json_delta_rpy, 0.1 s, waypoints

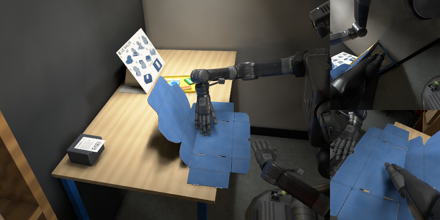R 464 -113 833, -30 -33 -89, 6 93 -36, 30, tips 55 104 74, 26 143 97, 5 154 101, -16 144 99, -40 123 85. L 208 28 711, 6 -42 -91, -13 90 -42, 29, tips 55 -104 75, 27 -143 97, 5 -153 102, -18 -145 98, -40 -123 85. Base. Camera 328 971 1649, 27 -78 -57, -96 -27 -9

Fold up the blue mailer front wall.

{"right": {"position": {"x": -3.3, "y": -4.3, "z": -11.1}, "rotation": {"roll": -4.6, "pitch": 1.8, "yaw": -0.5}, "grip": 0.17, "thumb": {"thumb_x": 0.6, "thumb_y": -0.5, "thumb_z": -0.3}, "index": {"index_x": 0.8, "index_y": 0.4, "index_z": -0.3}, "middle": {"middle_x": -12.0, "middle_y": -14.0, "middle_z": 12.0}, "ring": {"ring_x": 0.1, "ring_y": -1.6, "ring_z": 1.5}, "little": {"little_x": -0.7, "little_y": 0.2, "little_z": -0.9}}, "left": {"position": {"x": 12.3, "y": -6.7, "z": 2.2}, "rotation": {"roll": 0.1, "pitch": 0.0, "yaw": -0.4}, "grip": 0.30, "thumb": {"thumb_x": 0.2, "thumb_y": 0.1, "thumb_z": 0.1}, "index": {"index_x": -0.1, "index_y": 0.4, "index_z": 0.3}, "middle": {"middle_x": 0.0, "middle_y": 0.0, "middle_z": 0.4}, "little": {"little_x": -0.5, "little_y": -0.6, "little_z": -0.1}}, "base": {"forward": -0.1, "left": -0.3, "turn_left": -0.1}}
